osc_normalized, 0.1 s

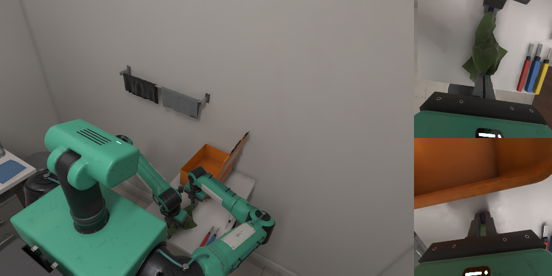R 574 -15 16, 0 0 -100, -4 -100 0, 12. L 398 -23 76, 21 -3 -98, 1 -100 3, 2. Base. Camera -135 -372 1063, 72 34 -61, 49 -86 10

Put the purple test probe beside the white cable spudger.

[0.015, -0.001, 0.003, 0.000, 0.000, 0.000, 0.86, 0.000, 0.000, 0.000, 0.000, 0.000, 0.000, 0.94, 0.000, 0.000, 0.000]
